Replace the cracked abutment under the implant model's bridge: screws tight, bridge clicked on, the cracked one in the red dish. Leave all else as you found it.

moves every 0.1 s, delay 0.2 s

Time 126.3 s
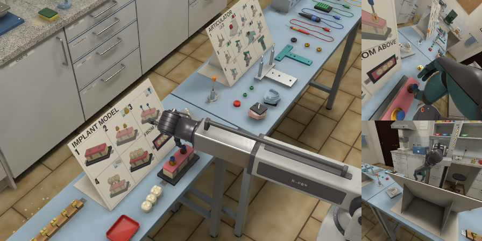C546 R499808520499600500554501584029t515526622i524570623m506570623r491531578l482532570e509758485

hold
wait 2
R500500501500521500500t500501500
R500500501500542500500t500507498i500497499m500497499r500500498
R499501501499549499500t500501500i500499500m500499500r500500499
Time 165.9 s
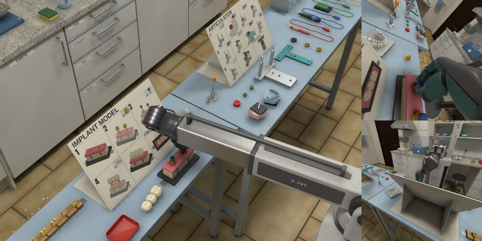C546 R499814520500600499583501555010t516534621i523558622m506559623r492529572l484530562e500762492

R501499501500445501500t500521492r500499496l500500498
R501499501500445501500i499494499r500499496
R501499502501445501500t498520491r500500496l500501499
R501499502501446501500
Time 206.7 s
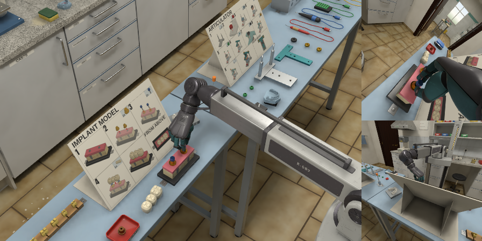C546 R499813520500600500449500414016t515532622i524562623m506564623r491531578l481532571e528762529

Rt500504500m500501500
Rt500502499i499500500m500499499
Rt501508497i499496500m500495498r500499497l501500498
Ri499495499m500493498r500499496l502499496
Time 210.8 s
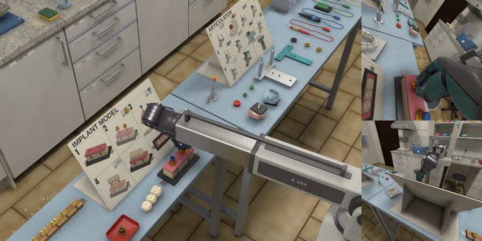C546 R499814520499600501597501523014t512532622i524561623m506561622r493529564l483531557e495762499

Rt503496500r500499505l500500505
R500500501i500503500r499501509l500501510
R500500501500497500500t501500501m501501501l500500505
R500499501500478499500l500500503
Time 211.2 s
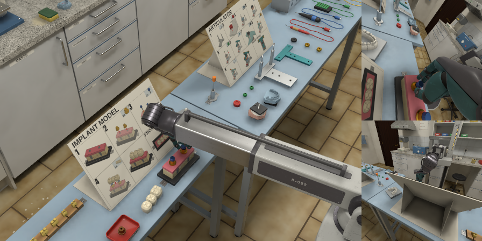C546 R499814520499600500597501523023t514528622i524565623m506566622r492528570l483531562e495762499

R500499500500457499500r500501503l500501502
R500500499500447500500r500501503
R501500500500445500500l500501502
R501500500500445500500r499501502l500501505
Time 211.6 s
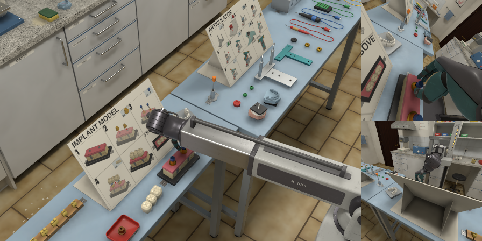C546 R499814520500600499572501569023t515529622i524566623m507567623r492530576l482532566e504762488

R500500500501444501500
R500500501501445501500r500501501l500500502
R501500501500445501500l500500501
R501500501500445501500
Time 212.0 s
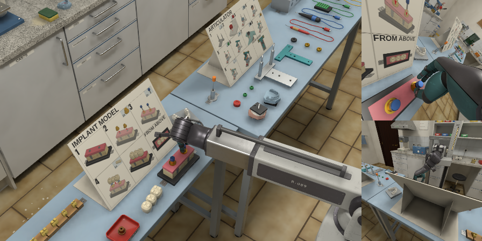C546 R499814520501600499497501600023t515529622i524566623m507567623r491531579l482532570e525762482

R501499501500445502500
R501499501500445502500
R500499502500445502500
R500499502500445501500
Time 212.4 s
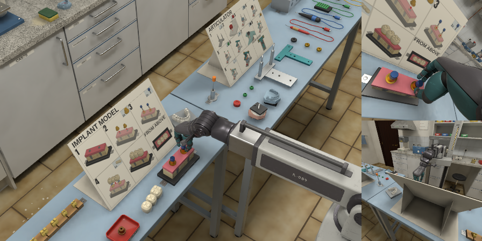C546 R499814520502600500424502565023t515529622i524566623m507567623r491532579l482532570e542762491

R500499502500445501500
R500500502499445501500
R500500502498445501500
R499499502498445501500
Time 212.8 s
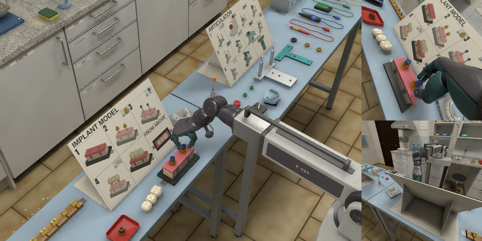C546 R499814520501600501401502489023t515529622i524566623m507567623r491532579l482532570e543762510

R499499501499445500500
R500500501499445500500
R500500501499445499500
R499499501499445499500
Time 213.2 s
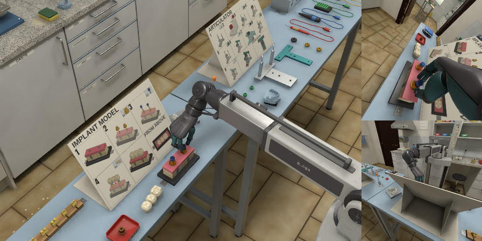C546 R499814520500600502441501419023t515529622i524566623m507567623r491532579l482532570e530762527

R499499501499448499500
R499499501499468499500
R499499500499489499500
hold
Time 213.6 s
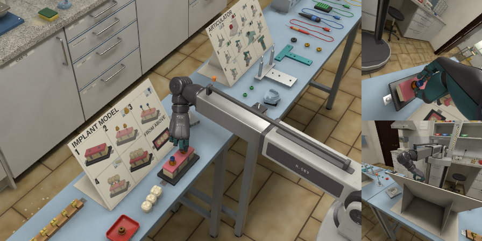C546 R499814520499600501505501400023t515529622i524566623m507567623r491532579l482532570e513762532

Rt500503500i500498500m500497500
Rt500506500i500495500m500494500
Rt500506500m500494500
Rt500506499i500495499m500494499
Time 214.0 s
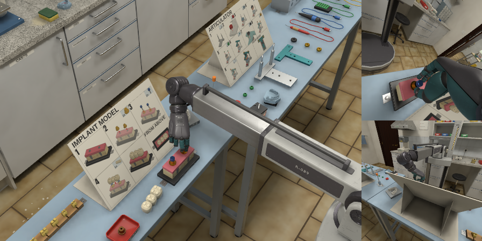C546 R499814520500600500507500400018t515531622i524564623m507564623r491532579l482532570e512762532

Ri500496499m500499499
Rt501504498i500498499m500496498
Rt502512495i499495499m499492497r500499496l501500498
Rt502516493i498493498m499490496l501499496
R501500501500503500500t502515494r500499496l502499496
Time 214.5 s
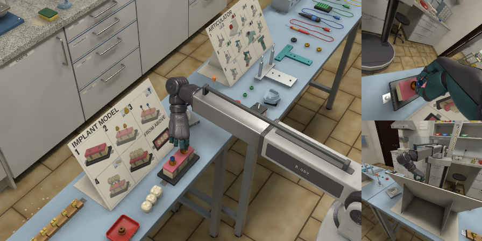C546 R499814520500600500507500400011t515535622i524561622m507561623r491531578l482532570e512762532

R501500501500523500500i499493498r500499496l502499496
R500500501500544500500t502514495r500499496l501499496
R500500501500553500500t502516494i499491498m500490496r500499496l501499496
R500500501500555500500t502518493i498490498m500489496r500499496l501499496
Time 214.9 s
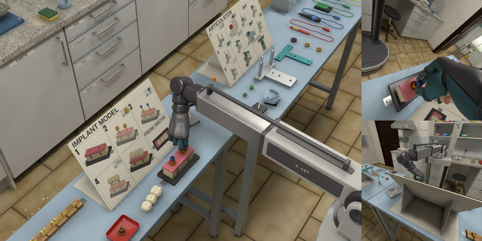C546 R499814520500600501474501404010t515536621i524561622m506560623r492530573l484531564e520762531

R500500501500555501500t502520491i498489497m499488495r500499496
R500500501500555501500r500499496l500500498
R500500501500555501500r500499496
R499500501501555501500i497489497r500499496l500501499
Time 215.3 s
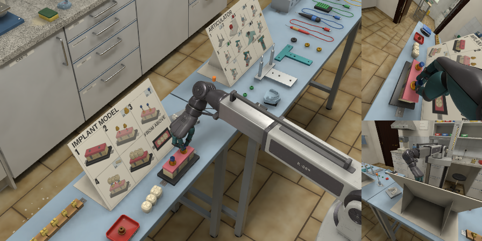C546 R499814520501600500411501454009t516536621i525560622m506559623r492529569l484530559e539762519

R499501501501555500500
R499501501501554500500t501520491m500492496r500500497l500501499
R499501501501554500500
R499501501501554500500
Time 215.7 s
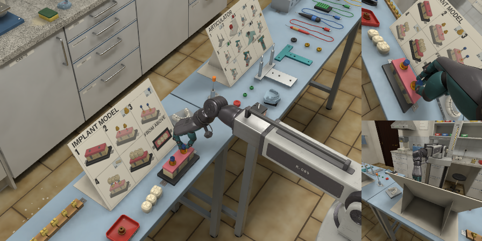C546 R499814520501600499406502535008t516536621i524560622m505557622r492528566l483531557e545762499

R499501501501554500500m500493497r500501498
R499501502500555500500
R499501502500555500500
R499501502500555499500
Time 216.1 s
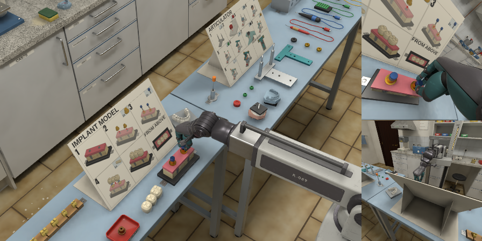C546 R499814520500600499461501592008t515535622i524559622m505557622r492529565l483531557e535762484

R499501502500555498500
R500501503500556498500
R500500503499556498500
R500500502499555499500
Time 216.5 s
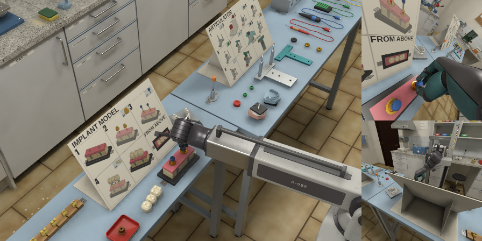C546 R499814520498600500542501591009t513534622i523558622m505557622r492529564l483531557e514762483

R500501502499555499500
R501501502498551499500
R501501502498532499500
hold
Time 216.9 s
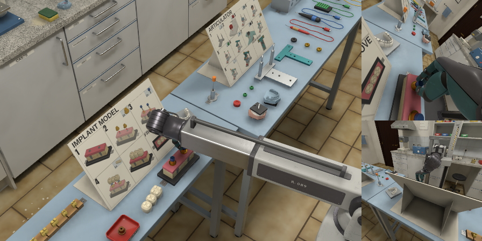C546 R499814520498600501595501533008t512534621i523558622m505558622r492529564l483531557e497762496

Rt507523490i499493498r499500498
hold
Rt506517493i499495498m500494497r500500499
Rt502506498i499498499m500498499
Rt499500500i499500500m500501500r501500500
Rt500499500i499501500
Ri500501500m500501500
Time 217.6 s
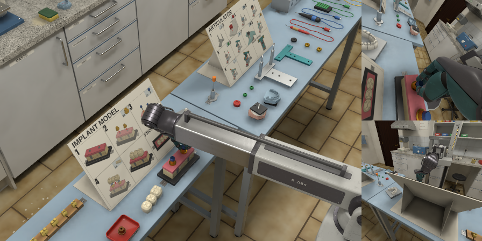C546 R499814520499600501597501523010t511533621i524557622m505559622r492529564l483531557e495762499

Rt501500500i500502501m500501500r499500500
Rt501498500i500504501m500503500
R500500501t502495500i500507501m500506500r499500503l500500503
Rt503495499m501505500r500499505l500500505
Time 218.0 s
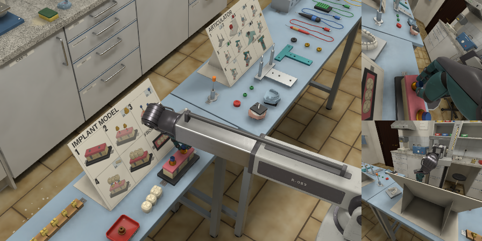C546 R499814520499600500597501523015t511531622i523561622m505561623r492529565l483531557e495763499

Rt503499500r499501508l500501509
R500500500500497500500r499502507l500500505
R500499500500478500500r500501504l500500503
R500499500500457500500r500501503l500500502
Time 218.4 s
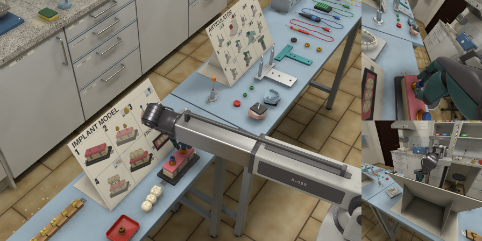C546 R499814520499600500597501525023t514528622i523566623m506566623r491529573l483531564e495763499

R500500500500447499500r500501503l500501502
R501500501501445500500l500501505
R501500500501445500500r500501502
R500500500500445500500
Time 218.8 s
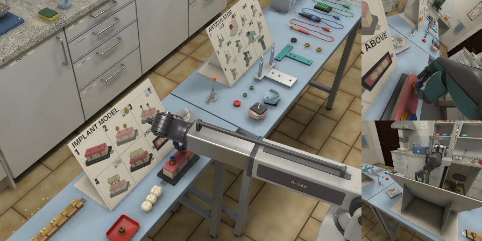C546 R499814520500600499556501583023t514528622i523566623m506566623r492531577l482532567e509763486

R500500501500445501500
R501500501500444502500
R501500500501445501500
R501499501501445501500
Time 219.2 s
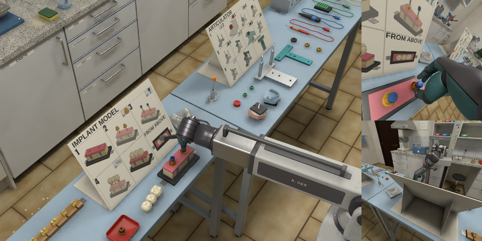C546 R499814520501600499477502597023t514528622i523566623m506566623r492531578l482532570e530762483

R501499501500445501500
R500499502499445502500
R500500502499445502500
R500499502499445502500
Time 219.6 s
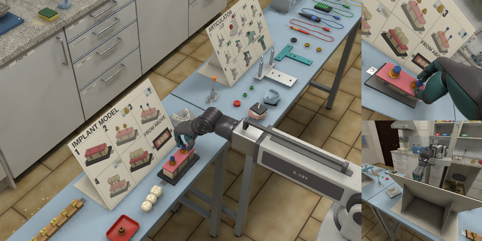C546 R499814520502600500413502549023t514528622i523566623m506566623r492531578l482532570e543762495

R500499502499445501500
R500499502499445501500
R500500502499445501500
R499500501499445500500
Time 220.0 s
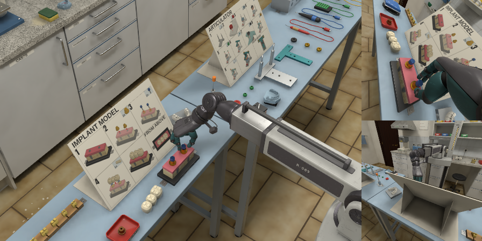C546 R499814520501600501405501469023t514528622i523566623m506566623r492531578l482532570e542762515

R499500501499445499500
R499499501499444499500
R500499502499444499500
R500500501499449499500
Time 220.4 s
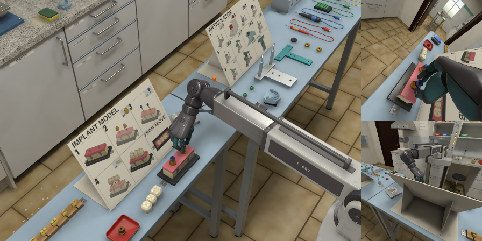C546 R499814520500600502459501409023t514528622i523566623m506566623r492531578l482532570e525762529

R499499500498468499500
R499499500
hold
Rt501502500i500495499m500499500
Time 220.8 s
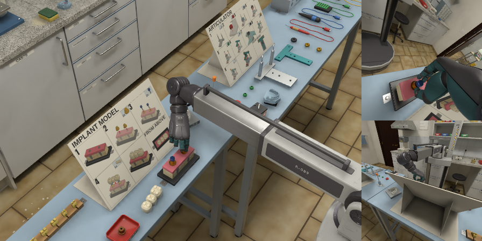C546 R499814520499600500507500400023t514528622i523566623m506566623r492531578l482532570e512762532

R500500501t501505500i500492499m500496500
Ri500494499
Rt500504500i500502500m500496500
Rt500504500m500496500
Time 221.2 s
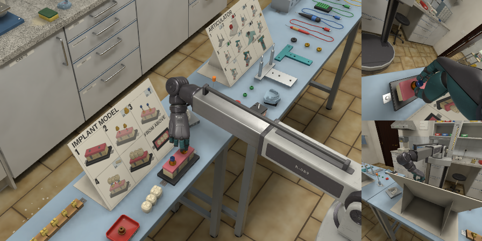C546 R499814520500600500507500400015t515532622i524561623m506563623r492531578l482532570e512763532

Rt500504500m500498500
Rt500502499i500497499
Rt501509497i499493499m500495498r500499497l500500499
Rt501515494i499490498m500491496r500499496l501499497
Rt501514494i499492498r500499496l501499496
R500500501500503500500t501514494i499492498m500491496r500499496l502499496
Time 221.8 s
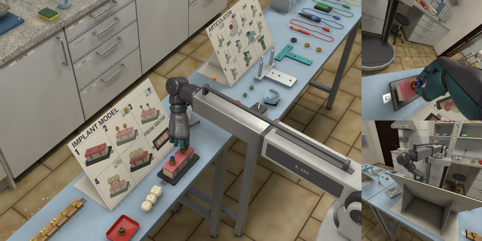C546 R499814520500600500507500400011t516535622i523561622m506561623r492531577l482532568e512763532

R500500501501523500500r500499496l501500496
R500500501501544500500r500499496l501500496
R500500501500553500500t502516494i498492498m499489496r500499496l501499496
R500500501499554501500t502518492i498491497m499488495r500499496l501500496
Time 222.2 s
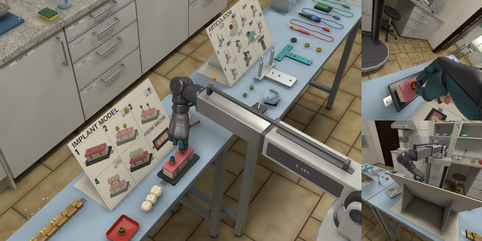C546 R499814520501600501473501404010t515536621i524560622m507561623r492530572l483531563e520762531

R500500501500555501500t502521491i498490497m499487494r500499496
R500500501500556501500t502521491m499488495r500499496
R499500501501555501500r500500496l500500498
R499501502501554501500r500500496
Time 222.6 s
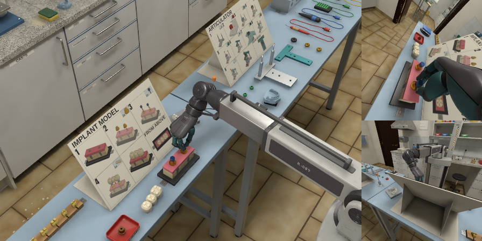C546 R499814520501600500411501455009t516536621i524560622m507561623r492528568l484531558e539763519

R499501502501554500500
R499501502500555500500
R499501502500555501500
R499501502501554500500
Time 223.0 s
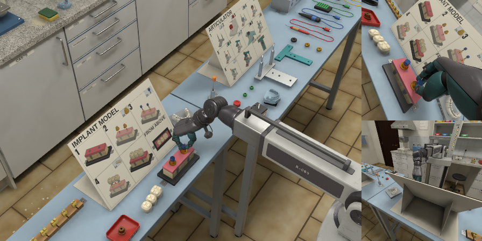C546 R499814520501600499406502535009t517535622i524560622m507560623r492528565l484531556e545762499

R499501502501554500500
R499501502501555500500
R500501502500555499500
R500501503500555499500
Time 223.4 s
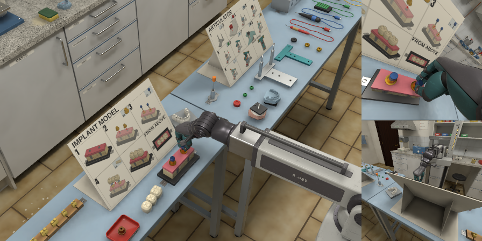C546 R499814520499600499461500592009t516535622i524559622m507559622r492528565l484531556e535763484

R500501503500555499500
R500501503499556498500
R500501503499556498500
R500501502499555498500
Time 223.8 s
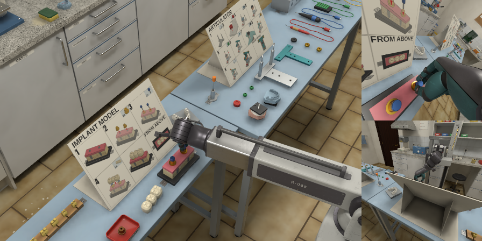C546 R499814520498600500542501591009t516534622i524558622m506559622r492528565l484531556e513763483

R501501502498555499500
R501501502498551499500
R501501502499532499500
hold
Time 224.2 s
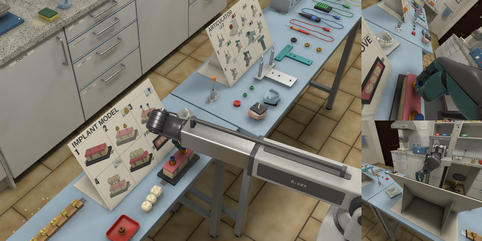C546 R499814520498600501594501533009t515534622i524558622m506559622r492528565l484531556e496762496

Ri499493498r500501498
hold
Rt503517493i499495498m499492496
Rt501506498i499498500m500497499r500499500
Rt500499500i500501500m500501500
hold
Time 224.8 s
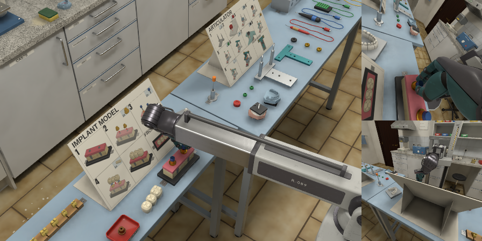C546 R499814520499600501597501523010t514534622i524558622m506560623r492529565l484531556e495763498

Ri500501500m500501500
Rt501500500i500502500m500501500
Rt501498500i500504500m500503500
Rt501497499i500504500m500504500
Rt500497499i500501499
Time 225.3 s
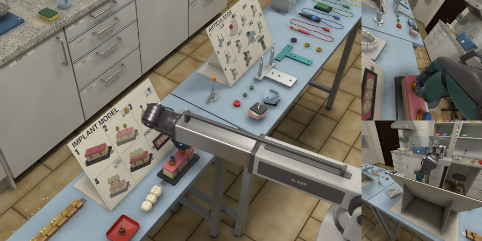C546 R499814520499600501597501523015t514531622i524560622m506562623r493528565l484530556e495763499

Rt500498500i500501500m500502500r500500503l500500502
R500499500499497500500i500502500m500502500l499500505
R500499500499478500500i500503500r499502507l499501510
R500500501500457500500t501501500i500503500l499501507
